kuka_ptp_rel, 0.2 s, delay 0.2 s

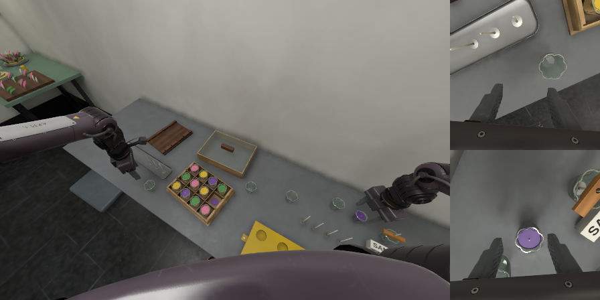R joints 95 105 -126 92 -59 -2 -13, 246 -591 920, 0 0 -100, -100 2 0, 58. L joints 97 41 -126 77 -60 12 -124, 545 310 970, 0 0 -100, -95 -31 0, 58. Torso joints 868. Base. Head -9 52. Camera 130 -13 1572, 61 -9 -79, -15 -99 0

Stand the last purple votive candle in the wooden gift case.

R: PTP_REL {A1 -0.58, A2 -0.10, A3 -1.29, A4 0.23, A5 1.85, A6 0.00, A7 0.26}
